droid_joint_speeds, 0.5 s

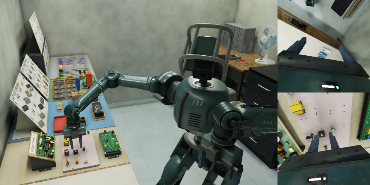R joints 98 49 -114 73 -80 74 129, 542 -359 46, -1 0 -100, -96 29 0, 33. L joints -4 121 25 108 125 -97 28, 350 366 316, 0 0 -100, 0 100 0, 110. Torso joints 353. Base. Camera 869 710 865, -51 -75 -43, -83 56 0

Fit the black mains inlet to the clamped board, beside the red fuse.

[-0.06, -0.05, 0.01, -0.09, 0.01, -0.03, -0.04, 0.70, 0.00, 0.00, 0.00, 0.00, 0.00, 0.00, 0.00, 0.00, 0.000, 0.000, 0.000, 0.000]
